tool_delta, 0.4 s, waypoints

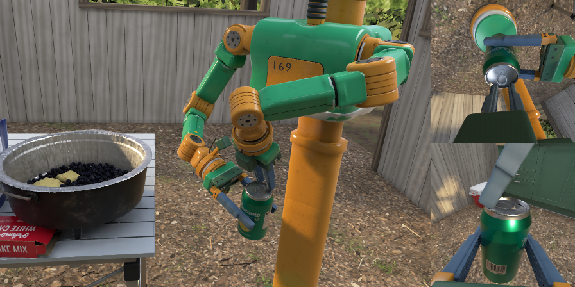R 119 436 701, 69 38 -62, -70 14 -70, 64. L 122 359 708, 28 82 50, -71 -17 68, 17. Camera 508, 2 37 93, 100 -5 0

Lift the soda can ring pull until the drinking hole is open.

R501499500500500500491 L501500502500500500497
